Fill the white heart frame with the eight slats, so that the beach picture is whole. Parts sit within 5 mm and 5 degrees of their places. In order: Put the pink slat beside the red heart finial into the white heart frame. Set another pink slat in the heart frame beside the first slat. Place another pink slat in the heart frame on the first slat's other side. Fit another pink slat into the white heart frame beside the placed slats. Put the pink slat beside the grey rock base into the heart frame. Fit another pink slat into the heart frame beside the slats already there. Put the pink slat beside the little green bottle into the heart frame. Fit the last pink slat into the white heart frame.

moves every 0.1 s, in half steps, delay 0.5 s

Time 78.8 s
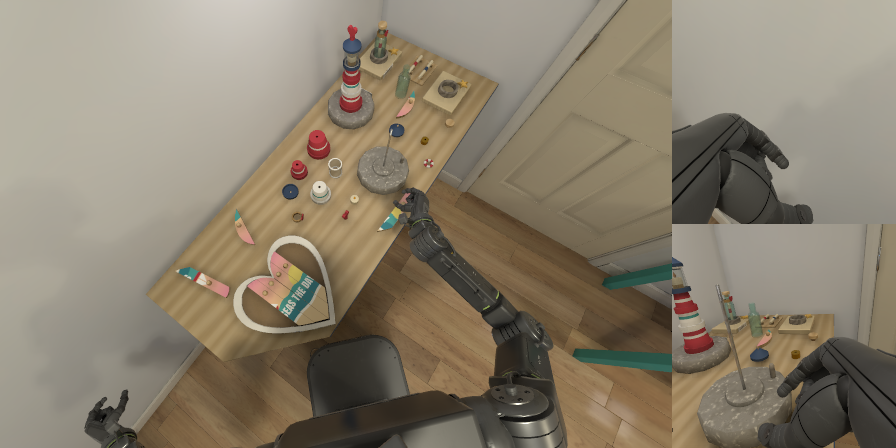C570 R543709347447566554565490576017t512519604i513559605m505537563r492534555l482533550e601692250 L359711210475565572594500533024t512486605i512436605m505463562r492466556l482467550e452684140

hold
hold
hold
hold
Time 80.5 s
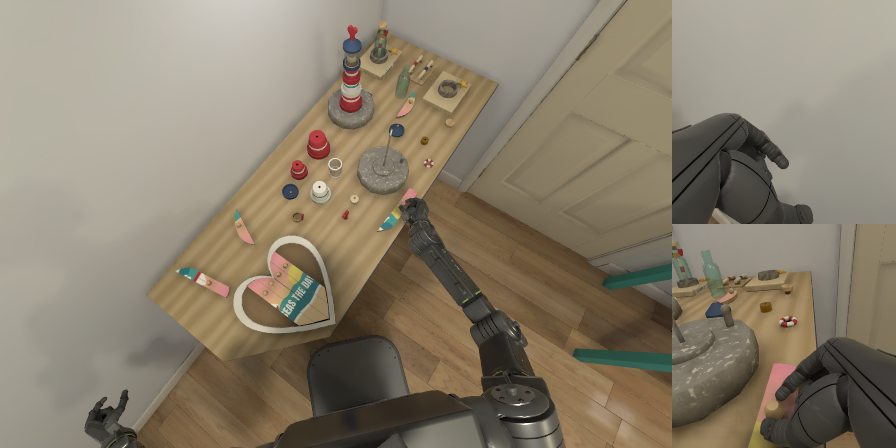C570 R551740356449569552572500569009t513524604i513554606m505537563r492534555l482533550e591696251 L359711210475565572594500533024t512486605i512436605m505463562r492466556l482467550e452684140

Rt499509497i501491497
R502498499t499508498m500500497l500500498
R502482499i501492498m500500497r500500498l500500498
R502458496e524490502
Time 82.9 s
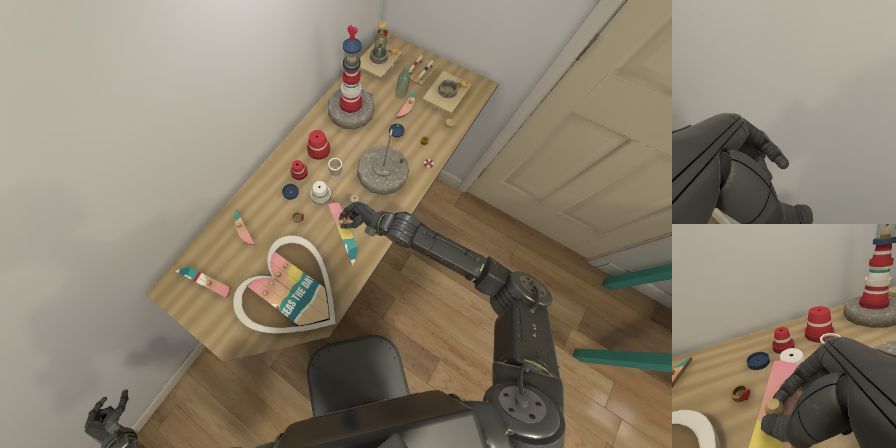C570 R496709327430569481474501597005t513526605i513550605m505537554r492536548l482534544e598678271 L359711210475565572594500533024t512486605i512436605m505463562r492466556l482467550e452684140

R417556439501472502500
R438550451
R464532467
R483518483
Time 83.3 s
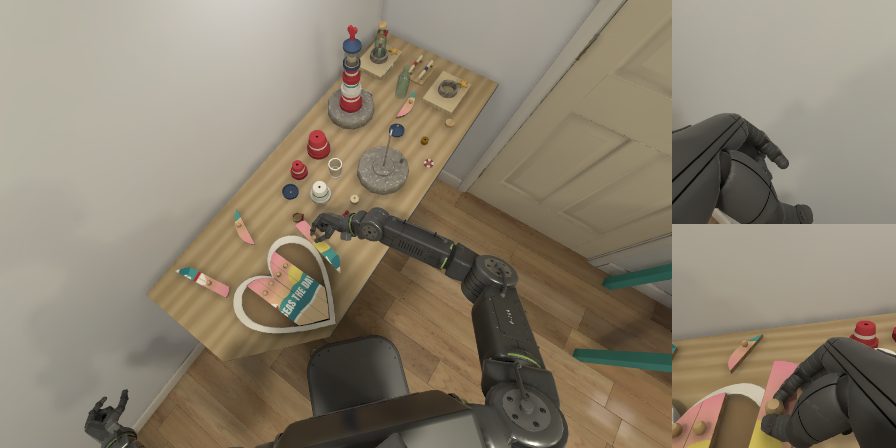C570 R476717317442569456440501580005t513526605i513550605m505537554r492536548l482534544e582676280 L359711210475565572594500533024t512486605i512436605m505463562r492466556l482467550e452684140

Rt502506498i501494498
Rt502505499i501495499m500500501r500499501
Ri500495499m500500502l500500501
Rr500499502
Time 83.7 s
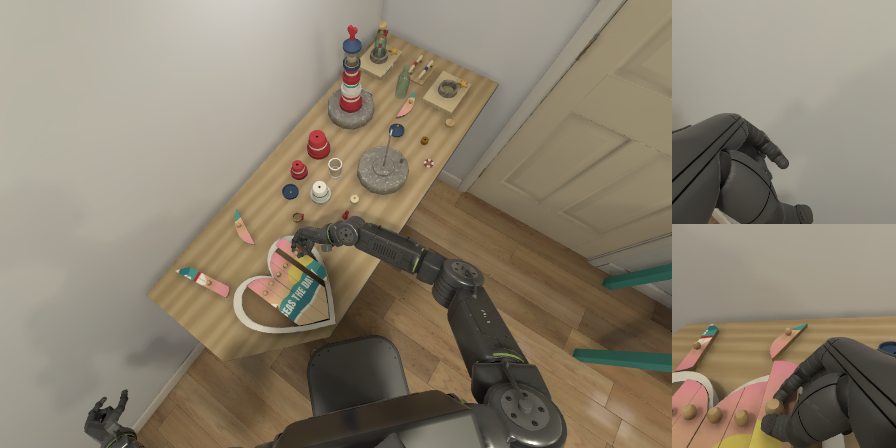C570 R463725308449568447428500569005t513526605i513550605m505537554r492536548l482534544e566681278 L359711210475565572594500533024t512486605i512436605m505463562r492466556l482467550e452684140

hold
hold
R503498498
R505496496
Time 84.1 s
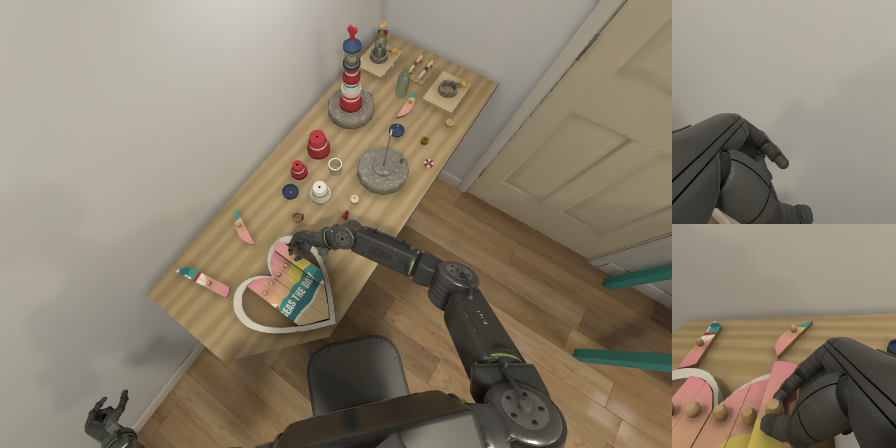C570 R462727307450568447428500569005t514526605i514550606m505537555r492535549l482534544e564682277 L359711210475565572594500533024t512486605i512436605m505463562r492466556l482467550e452684140

hold
hold
Rt500506498m500500501l500500501
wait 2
R502510503500496500500
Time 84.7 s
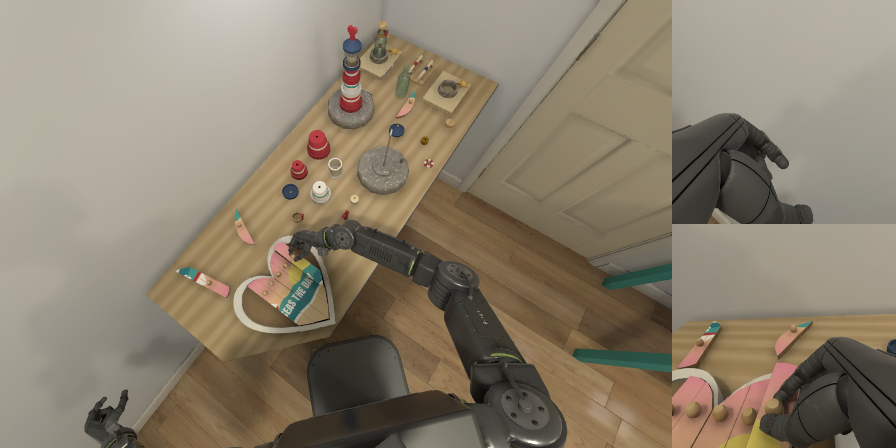C570 R462727307450568447428500569005t514526605i513550606m505537556r492535550l482534545e564682277 L359711210475565572594500533024t512486605i512436605m505463562r492466556l482467550e452684140

R500522507500494500500
R499530506
R500532503500496500500
R499524496
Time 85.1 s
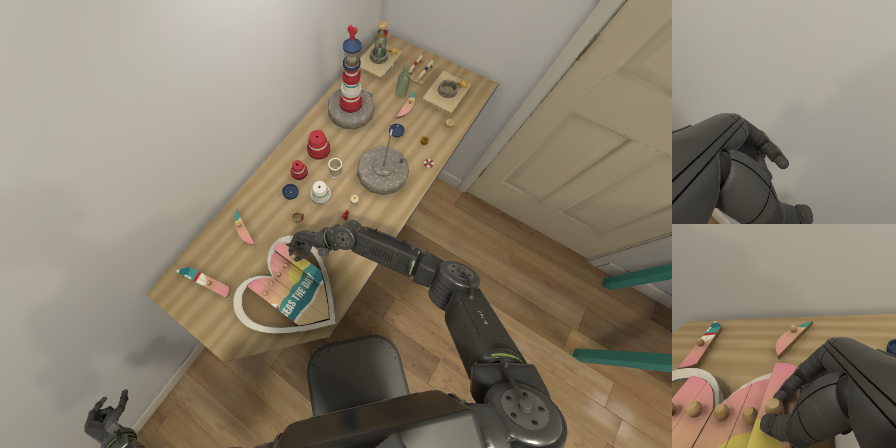C570 R462727306450568447428500569005t514526605i513550606m505537557r492535551l482534546e564682277 L359711210475565572594500533024t512486605i512436605m505463562r492466556l482467550e452684140

R497514492
R497508492
R499508496
R502510499
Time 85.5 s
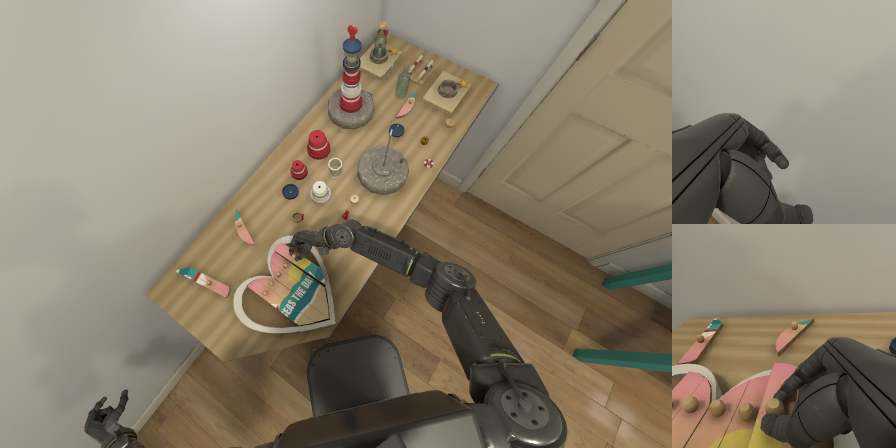C570 R462729307451568446426500568005t513526604i513551606m505537557r492535551l482534546e562683277 L359711210475565572594500533024t512486605i512436605m505463562r492466556l482467550e452684140

R503512500t500504499i501496499
Rt500501500i500499500
Rt500499500i500501500
Rt500499500i500501500
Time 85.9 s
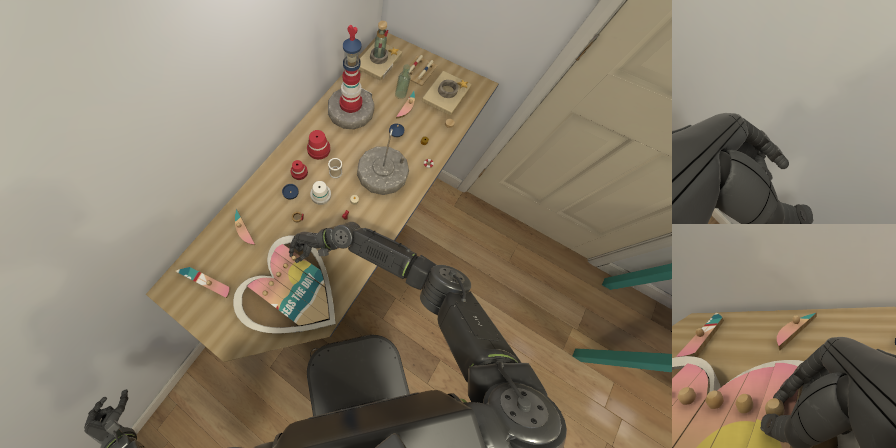C570 R461733307451568446426500567005t513526604i513551606m505537557r492535551l482534546e560684275 L359711210475565572594500533024t512486605i512436605m505463562r492466556l482467550e452684140

Rt500498500i500502500
Rt500498500i499503500
Rt500494500i499508500m500500501r500500501
Ri499510499m500500502r500500502l500500501
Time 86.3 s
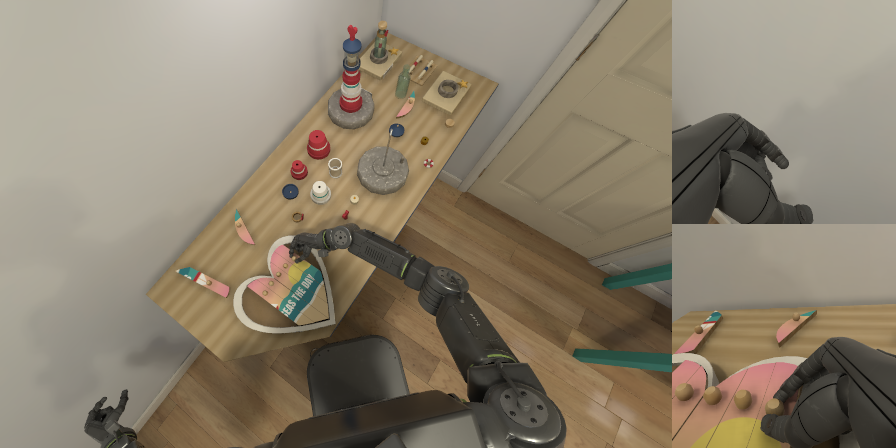C570 R461734307451568446426500567006t513525605i513551606m505537557r492535551l482534546e559684275 L359711210475565572594500533024t512486605i512436605m505463562r492466556l482467550e452684140

Rt500497500i500510499r500499504
Ri500507499m500500502r500499503l500500501
Ri500503500m500500502r500499503l501499503
Rt499501500i500498500m500500503
Ri500496501
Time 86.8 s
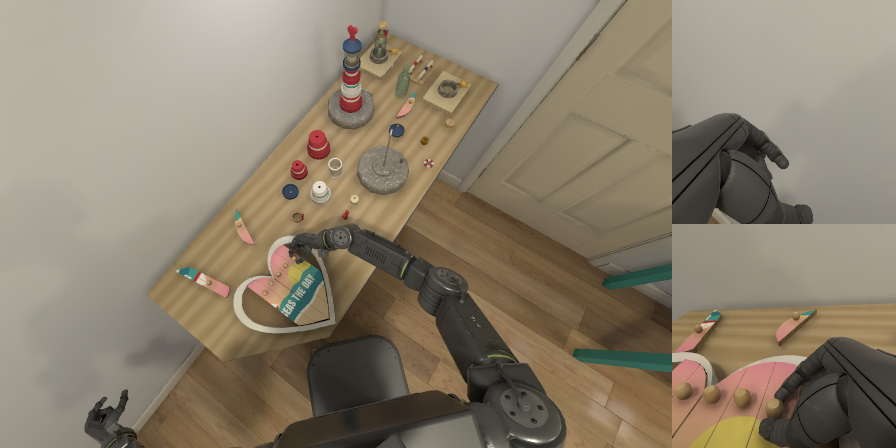C570 R461735307451568446426500567012t513521605i513555606m506537558r492535551l482534546e558685275 L359711210475565572594500533024t512486605i512436605m505463562r492466556l482467550e452684140

Rt499505499i500498500
Rt500506499i501497500m500500498r500501498l500500499
Rt500505499i500497499r500500498l500500498
Rt500497500i500499500m500500501r499500500l500500501
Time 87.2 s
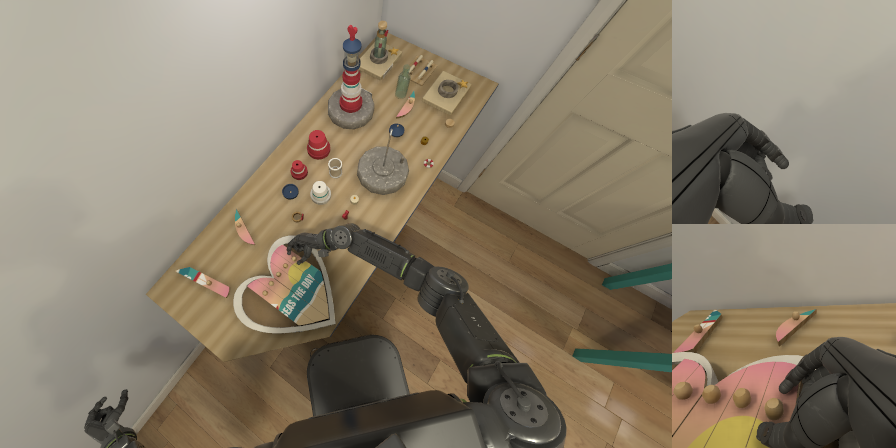C570 R461735307451568446426500567018t513519605i513563605m506537560r492533555l482533548e558685275 L359711210475565572594500533024t512486605i512436605m505463562r492466556l482467550e452684140

R503496498r500500501l500500501 L503498500t500497500i500503500
R503480498m500500502 L509500516i500502500
R506458498501500502500e526484518 L519502536500504500500t501490499i501509499m500500499r500500498l500500499
R524434502506506508500 L527496564500516497500t500499500i500501500m500501500r500499500l500500501
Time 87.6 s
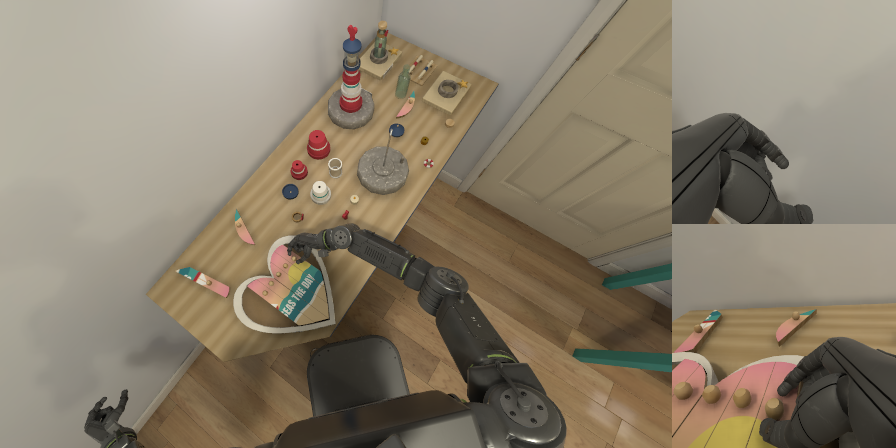C570 R461735307451568446426500567011t513524604i513559605m506537560r492534554l482533549e558685275 L359711210475565572594500533024t512486605i512436605m505463562r492466556l482467550e452684140

R548416505512512516500 L535486586500532493500t501491498i501509498m500500499r500500499l500500499
R575416505525524524500 L536474597499550491500t500502500i500499500m500500501r500500501l500500501
R594418504538536529500 L540470599496566491500t500501500e384420470
R605428498548542532500 L542474598493576490500e378418482
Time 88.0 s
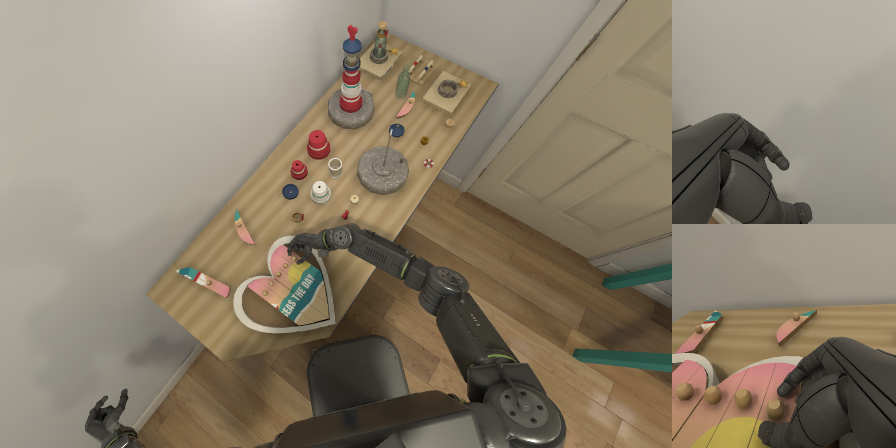C570 R461733307451568446426500567016t513520604i513559605m506537562r492534555l482533550e560684275 L359711212475565572595500533019t512482605i513439605m505463562r492467555l482467550e452685142

R611436496553546533500 L546484600493580490500e383436506
R616452497559546527500 L548496604493580493500e395464532
R625468506562550517500 L550506607492582496500e398476550
R634484514561552503500 L553520610493582500500e394476565
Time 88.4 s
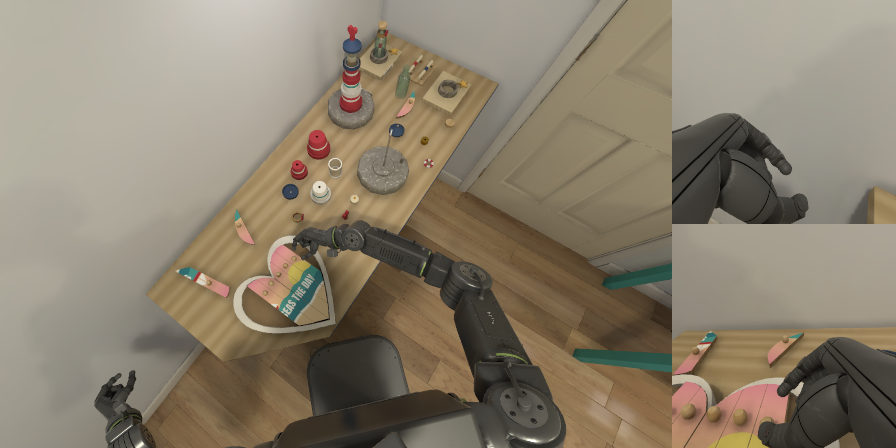C570 R468722308442569456432489572016t513520604i513559605m506537562r492534555l482533550e571682277 L364709225489565575599497516012t513478604i513443604m505464562r492466555l482467550e446684141

R638496521560554491500 L552530613494584502500e391476579
R639504525557554476500 L549542615496582505500
R639506528553554464500 L544548616497582510500
R636504530546552454500 L540556617499580513500
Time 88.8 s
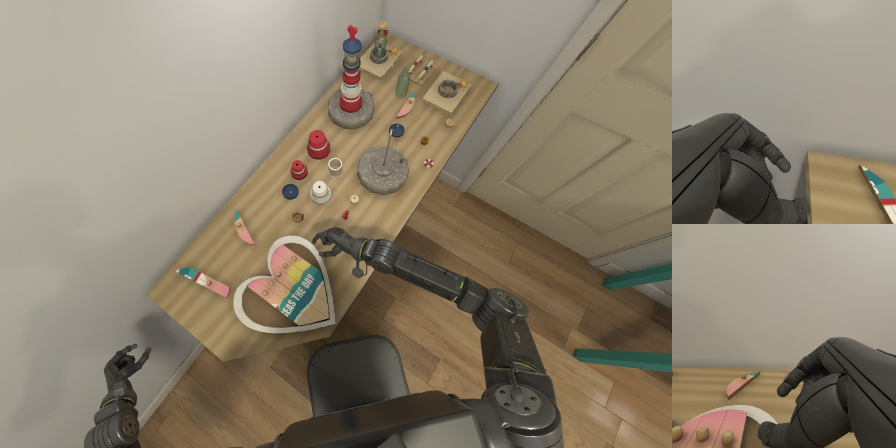C570 R484713309425566491454459578016t513520604i513559605m506537562r492534555l482533550e591689263 L372708240523568569597492475016t513481604i513441605m505463563r492466556l482467550e429674141

R631504531540552449500 L536560615502580513500
R626502530533548447500 L533562610505574514500
R618502530525544450500 L529560605507566513500
R603500527517534458500 L526554590507550510500
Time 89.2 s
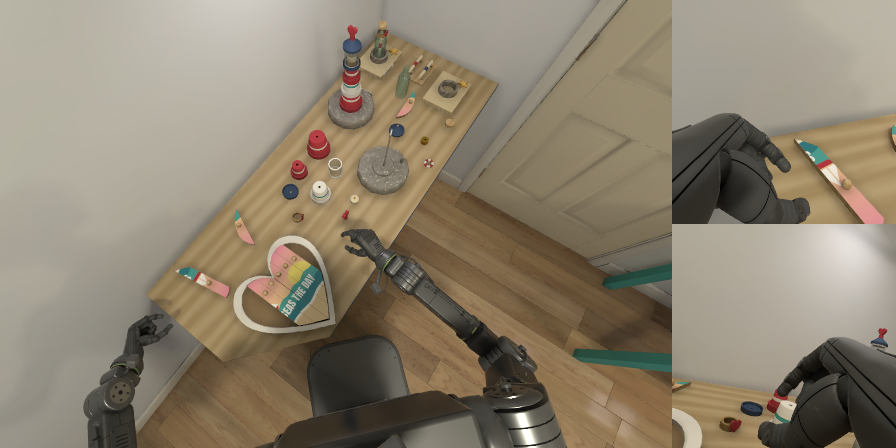C570 R504711314431565532472436571016t513520604i513559605m506537562r492534555l482533550e596700236 L381713257550570550577491436016t513481604i513441605m505463563r492466556l482467550e413671152

R585498522509524469500 L522544571506532508500
R557498513503516480500 L516528545
R534498505502508489500
L505504506501502502500
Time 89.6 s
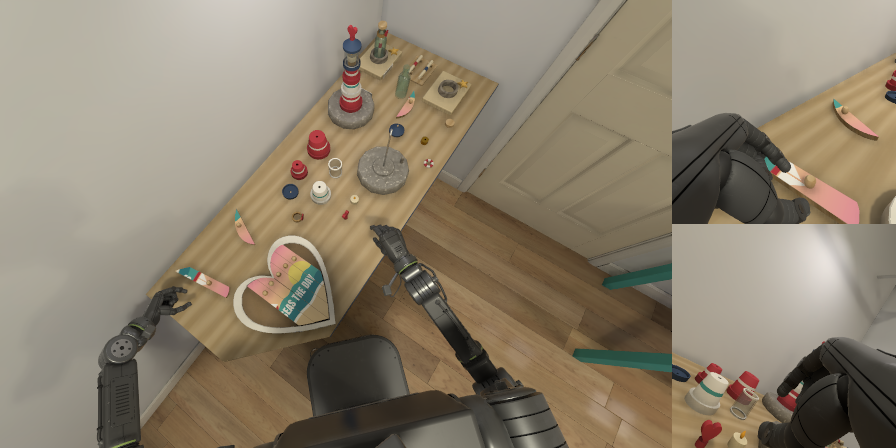C570 R524711319461569561472428564016t513520604i513559605m506537562r492534555l482533550e592704219 L387723274562574527545496411016t513481604i513441605m505463563r492466556l482467550e403675173

L503500500
hold
hold
hold
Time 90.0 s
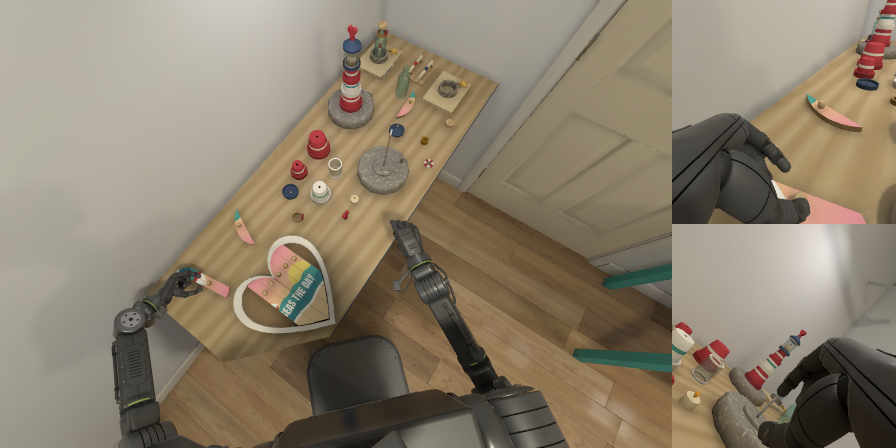C570 R537711323481571568468430564016t513520604i513559605m506537562r492534555l482533550e591704215 L390730285563575518528500404016t513481604i513441605m505463563r492466556l482467550e404682191

hold
L504510499
R502498499 L507524500
L511538502
L513542501t500498500i500501500
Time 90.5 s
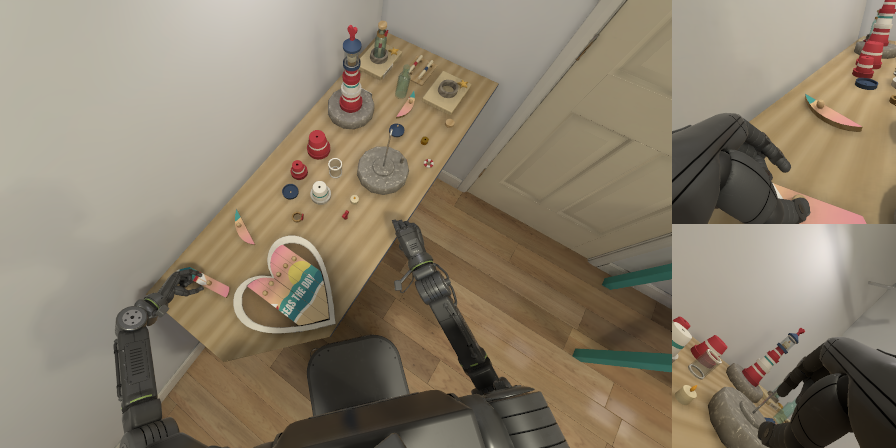C570 R538711323483571568468430564016t513520604i513559605m506537562r492534555l482533550e590704214 L390731286563575518527500404016t513481604i513441605m505463563r492466556l482467550e404682193

L514540502501500502500t500496500i500503500
L511534502t500496500
L508524501t500496500
Lt500496500i500503500
L503504498
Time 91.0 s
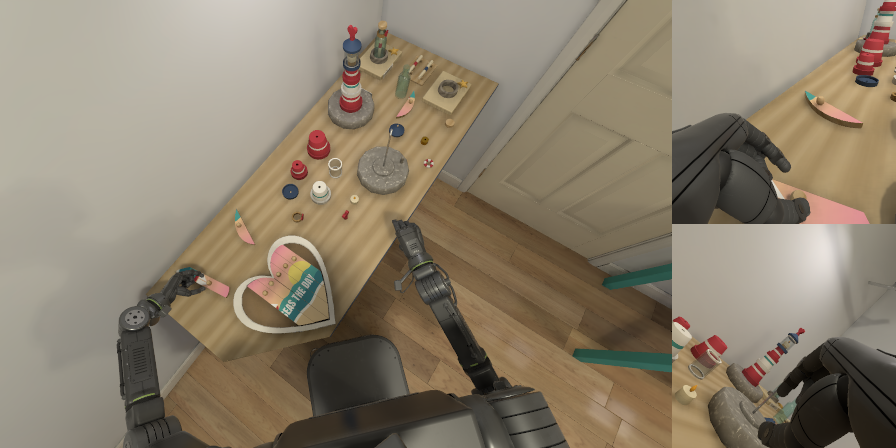C570 R538711323483571568468430564016t513520604i513559605m506537562r492534555l482533550e590704214 L390734286563575518527500404016t513481604i513441605m505463563r492466556l482467550e405683194

Lt499497500i499503500
Lt499496500i499503500
Li500503500
Lt499496500i500503500
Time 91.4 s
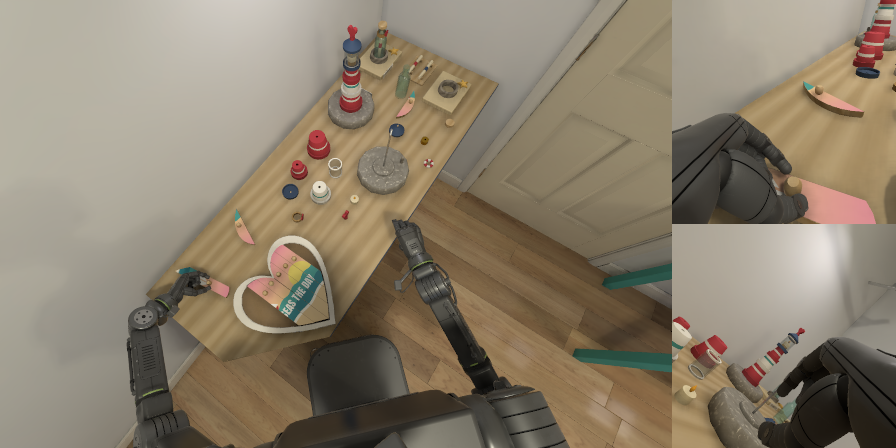C570 R538711323483571568468430564016t513520604i513559605m506537562r492534555l482533550e590704214 L392740286563575518527501404011t513477604i513443605m505463563r492466556l482467550e408686196

Lt499499500i500499500
L502496499t500495498i501504499m500500499r500500499l500500499
L502480499t500492497i501507498m500500497r500500497l500500498
L500456497i501507498
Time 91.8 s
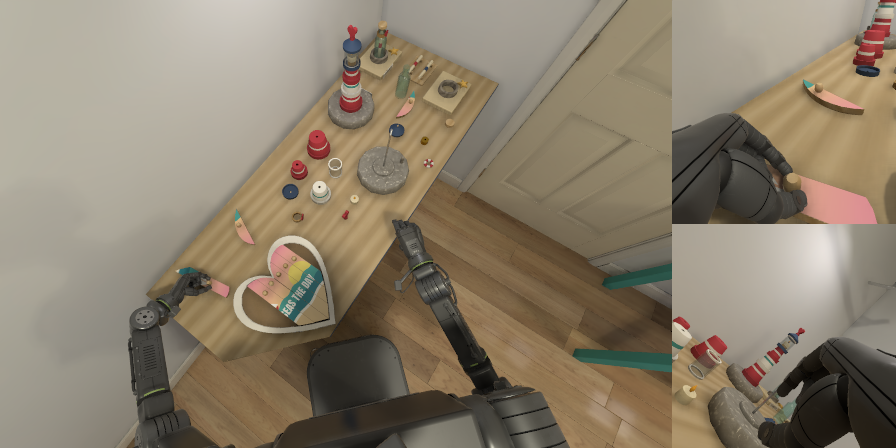C570 R538711323482571568468430564016t513520604i513559605m506537562r492534555l482533550e590704214 L392740286563576518527501404006t513474605i513446605m505463563r492466556l482467550e408686196

L495424486500496500500t500496499i501505499m500500497l501500498
L486400473500490500500t500497499i501504499m500500497r500500498l501500498
L471392447500474500500i500504499
L459394426500456500500m500500498r500499498
L452404409500438500500t500496499i500505499l500499499
L450414400502426499500t501495499m500500499
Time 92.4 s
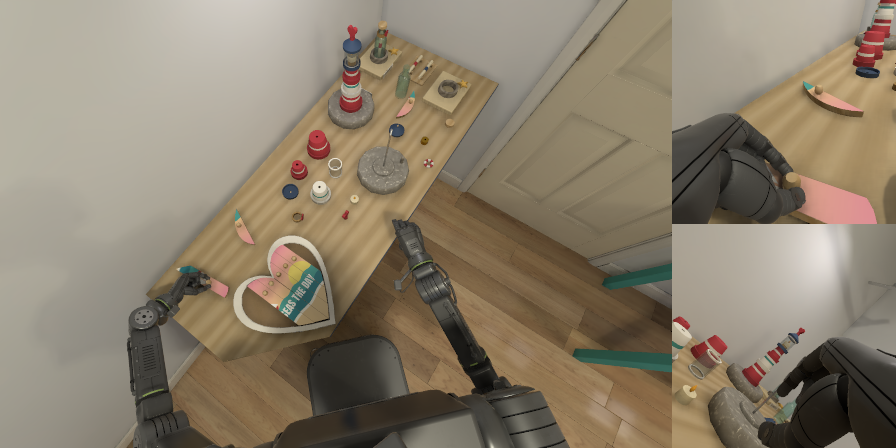C570 R538711324483571568468430564016t513520604i513559605m506537562r492534555l482533550e590704214 L392738286563576518527500404004t513471604i513447605m505463560r492466554l482467549e407685195

L448426394502420499500t501494499i501506499m500500499r500499498l500499499
L447434390502418499500t501493498i501507498m500500498l500500499e552466374
L443444383503418500500l500500498
L436454378503416500500t500493498i501508498r499499499
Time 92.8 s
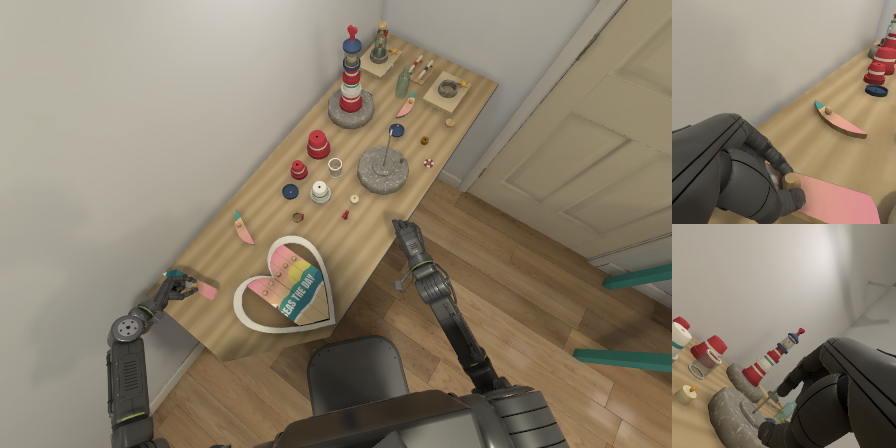C570 R538711323482571568468430564016t513520604i513559605m506537562r492534555l482533550e591704214 L387721278559576527542500409004t513472604i513447605m505463557r492466551l483467547e402675176

L432466372501414502500m500499499
L432476369501412502500
L433486366501412502500
L434494368501412502500
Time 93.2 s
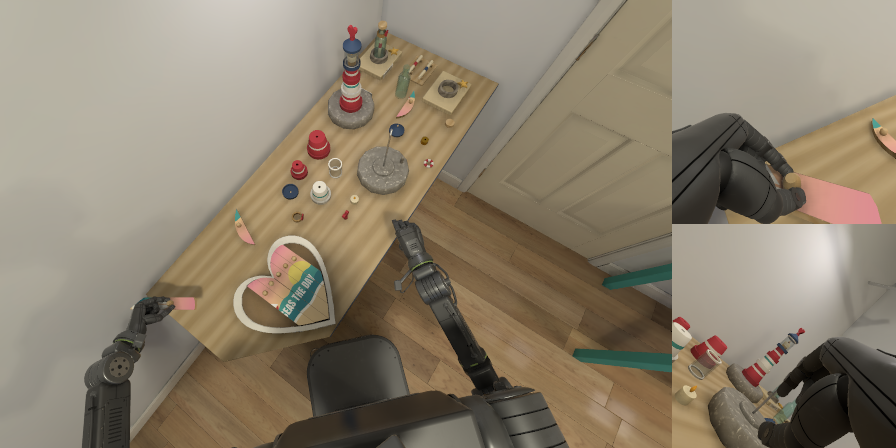C570 R538711323482571568468430564016t513520604i513559605m506537562r492534555l482533550e591704215 L379712265546576546572499430004t513472604i513447605m505463556r492465550l482466546e404667160

L434504368500412500500
L435510369500412500500e581566523
L436518371500412500500e567562535
L437524373500412500500e553560546
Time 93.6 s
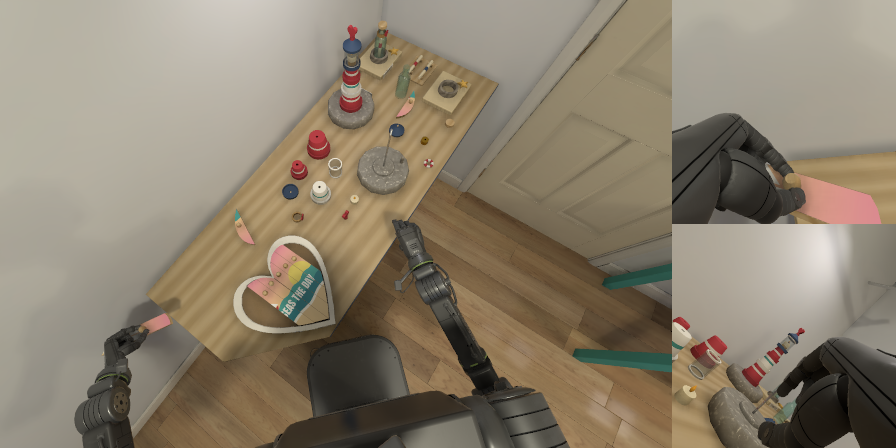C570 R538711323482571568468430564016t513520604i513559605m506537562r492534555l482533550e590704214 L368705247521576562595500467004t513472604i513448605m505462555r491464549l482466544e420674147

L438532374500412500500e541558557
L439538379500414500500e527554564
L443542383499420498500e513544562
L446542391499430498500e500532554
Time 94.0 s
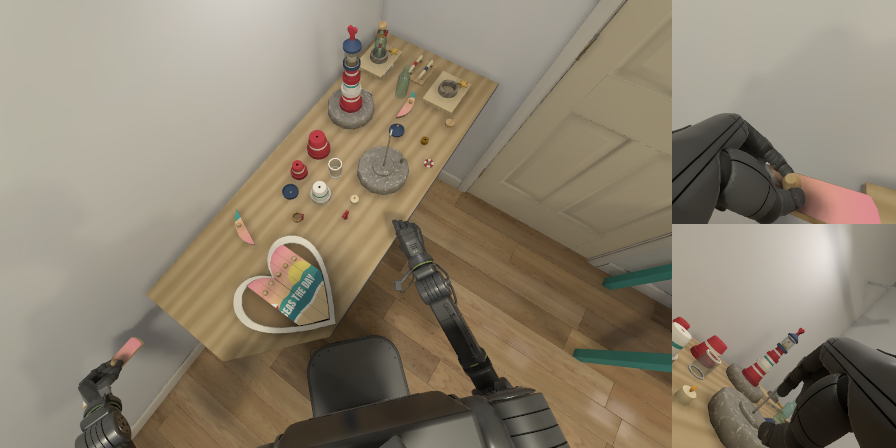C570 R538711323482571568468430564016t513520604i513559605m506537562r492534555l482533550e590704214 L357704227491575565599501513004t513472604i513448605m506462554r491464549l482466544e435684147

L454538405499448498500
L461532422499466498500
L477522448
L488512469t502493498r500500499
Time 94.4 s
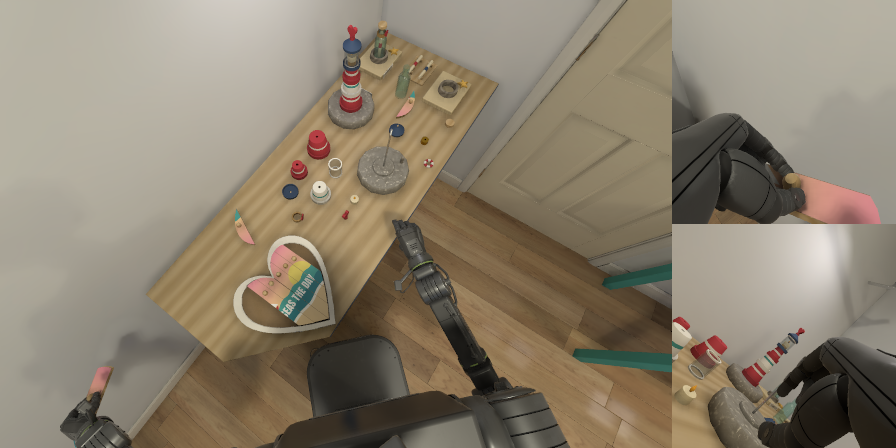C570 R538711323482571568468430564016t513520604i513559605m506537562r492534555l482533550e590704214 L346708208463575555584500555004t513472604i513448605m506462554r491464549l482466544e442693154

L496506488500496500500t502494499i501506498
Lt501496499i501504498r500501500l500500501
Lm500501501r500501501
Lm500501502r500501502
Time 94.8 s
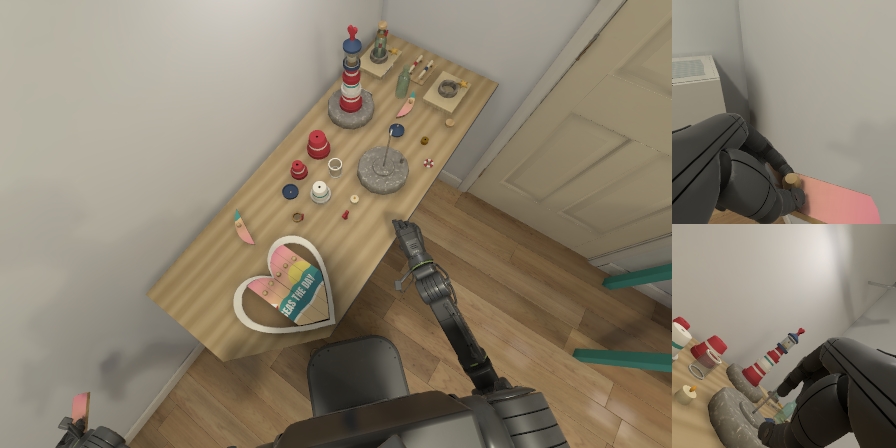C570 R538711323482571568468430564016t513520604i513559605m506537562r492534555l482533550e590704214 L337714192448575542563500578004t513472604i513448605m506462554r491464549l482466544e442696160

Ll501500501
hold
L503498500
hold
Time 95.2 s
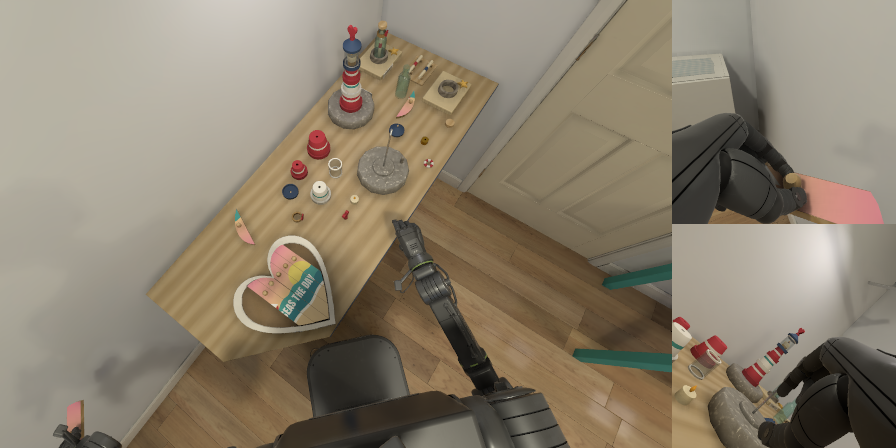C570 R538711323482571568468430564016t513520604i513559605m506537562r492534555l482533550e590704214 L335715188447575540560500580005t514472605i513448605m506462554r491464548l482466544e441696160

hold
L503498500 B501498500
B505491500
B510481500
B515470500
B519461501
B524453501
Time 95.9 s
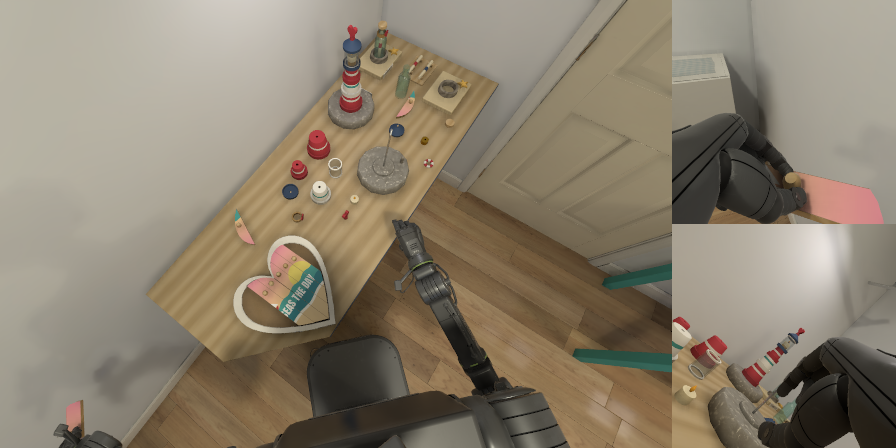C570 R538711323482571568468430564016t513520604i513559605m506537562r492534555l482533550e590704214 L335716188447575539560500580004t514472604i513447605m506463556r491465550l482466545e441697161

B527446501
B529441500
B531438500
B532437501
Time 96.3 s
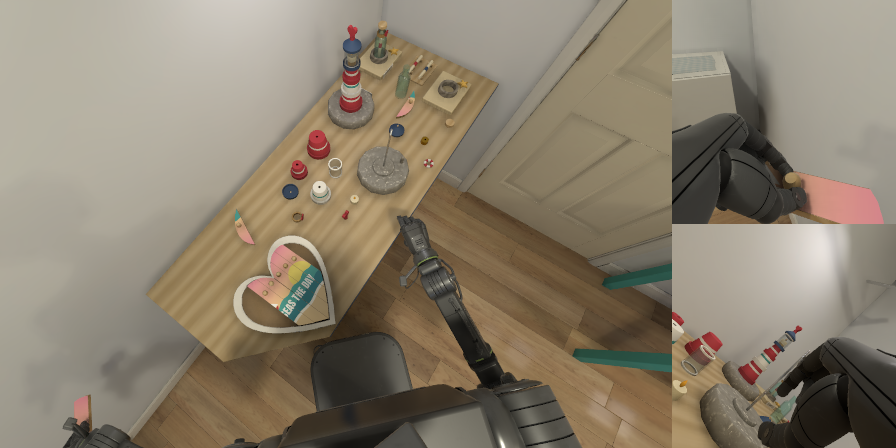C570 R543710328483571569467430564016t513520604i513559605m506537562r492534555l482533550e596704219 L341716193447575540560499580004t514472604i513447605m506463556r491465550l482466545e448697165

B532438501
B530440501
B528444500
B525450501
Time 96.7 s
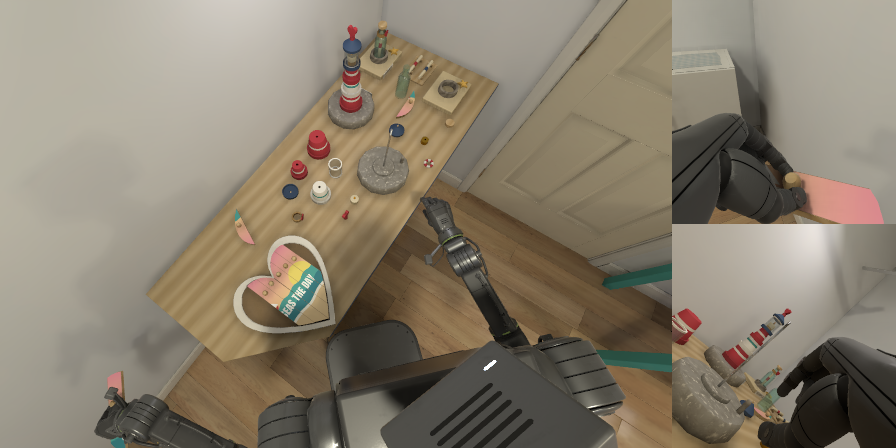C570 R562711343482571568467430564016t513520604i513559605m506537562r492534555l482533550e615704235 L360716208447575539559500580004t514472604i513447605m506463556r491465550l482466545e466697180

B521458500
L498502497500500500500 B517467500
B512476500
B507486501
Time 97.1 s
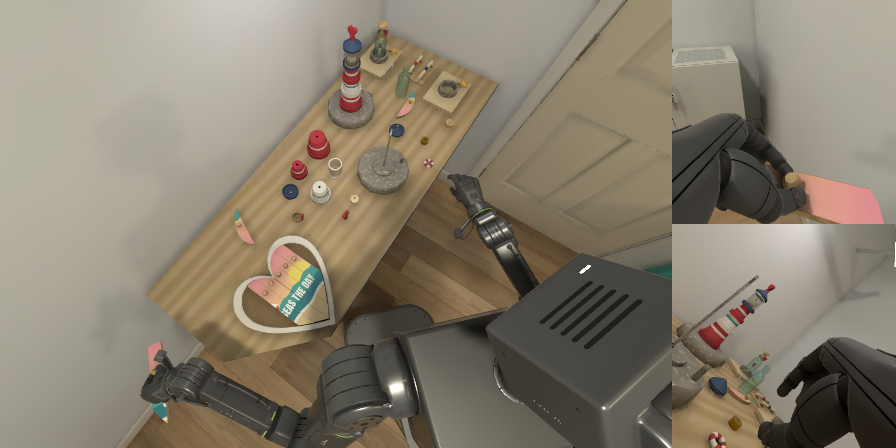C570 R584711362482571568467430564016t513520604i513559605m506537562r492534555l482533550e636704253 L382715227447575539559500581004t514472604i513447605m506463556r491465550l482466545e488697199

B503493500
B505493500
B511485500
B518474500
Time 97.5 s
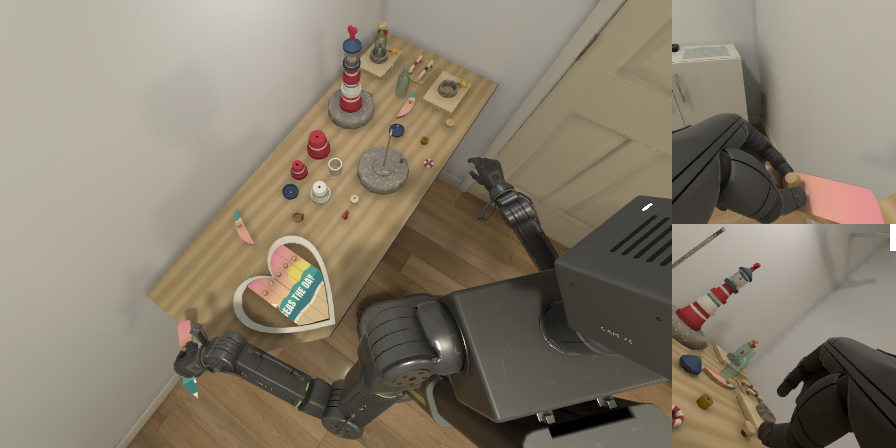C570 R600711376482571568467430564016t513520604i513559605m506537562r492534555l482533550e652704266 L398715240447575539559500581004t514472604i513447605m506463556r491465550l482466545e503697212

B524464500
B529456500
B533450500
B536446500
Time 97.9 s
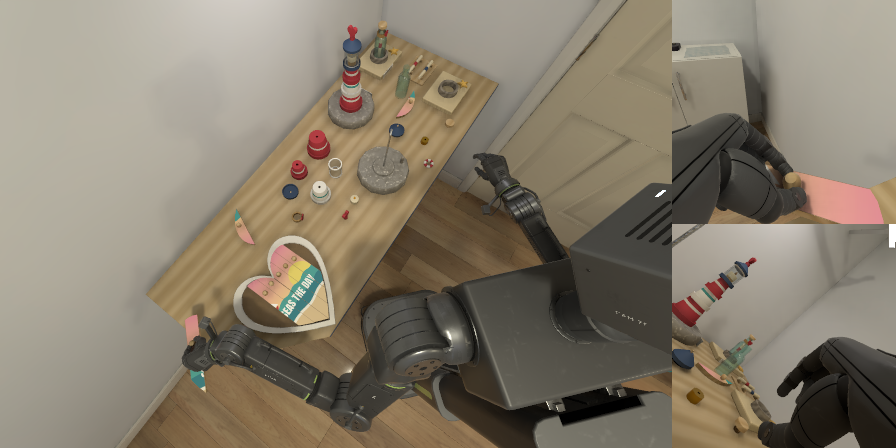C570 R603710378482571569467430563016t513520604i513559605m506537562r492534555l482533550e657704271 L401716242447575539559500581004t514472604i513447605m506463556r491465550l482466545e509697217

B538444500
B539442500
B539442500
B538444500
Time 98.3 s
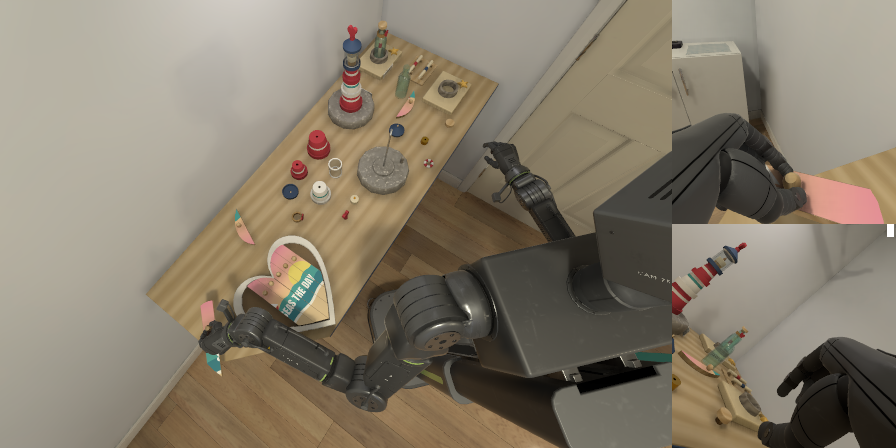C570 R614711390482571568467430564016t513520604i513559605m506537562r492534555l482533550e667704282 L412715254447575539559500581004t514472604i513447605m506463556r491465550l482466545e519697227

B535448500
B531452500
B527459501
B522467500
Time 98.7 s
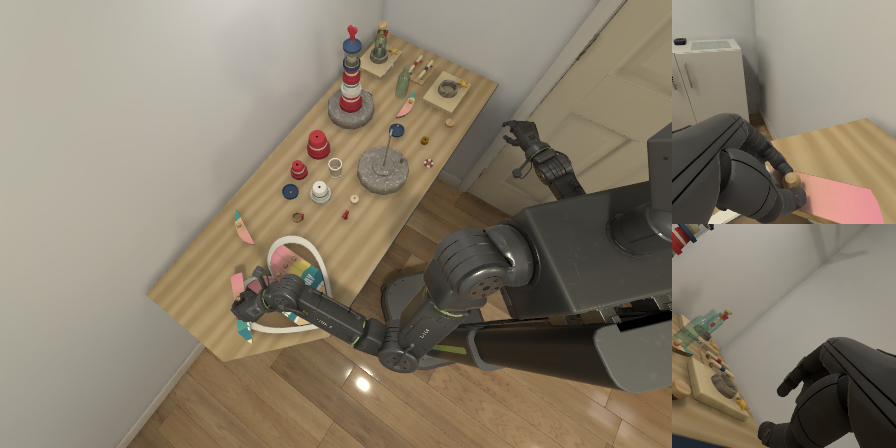C570 R632711410482571568467430564016t513520604i513559605m506537562r492534555l482533550e685704302 L430716275447575539559500581004t514472604i513447605m506463556r491465550l482466545e537697247

B516476500
B510485500
hold
hold
